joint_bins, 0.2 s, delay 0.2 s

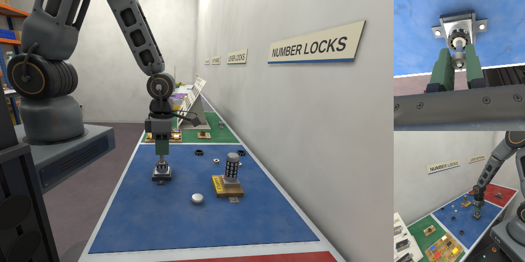R joints 78 19 136 0 25 -8, 122 -304 95, 0 1 -100, -94 -33 0, 19. Torso joints 529. Base. Camera -374 -503 338, 93 18 -32, 20 -98 5

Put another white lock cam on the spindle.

128 130 128 128 126 128 1 128 128 128 128
